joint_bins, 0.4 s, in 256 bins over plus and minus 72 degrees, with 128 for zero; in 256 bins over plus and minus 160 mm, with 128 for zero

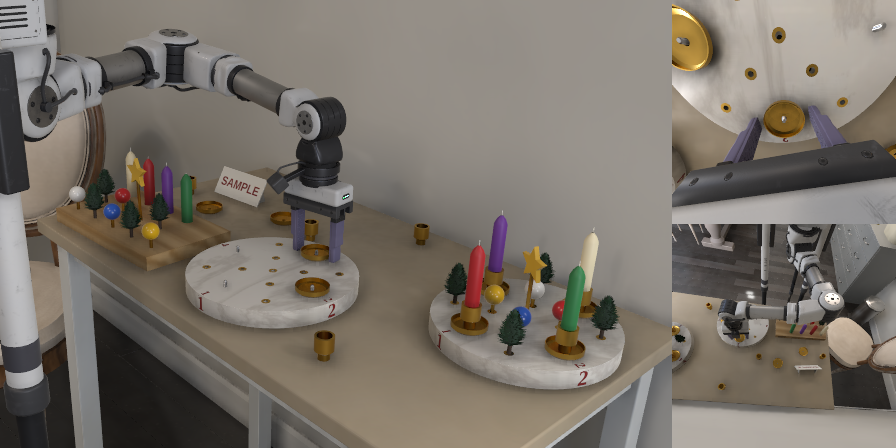R joints -14 94 97 113 89 82 81, 579 -309 45, 0 -1 -100, 0 100 -1, 67. Torso joints 616. Base. Camera -397 -1040 575, 76 54 -37, 59 -80 5

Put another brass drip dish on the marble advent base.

120 132 123 129 122 131 135 154 128 128 128 128
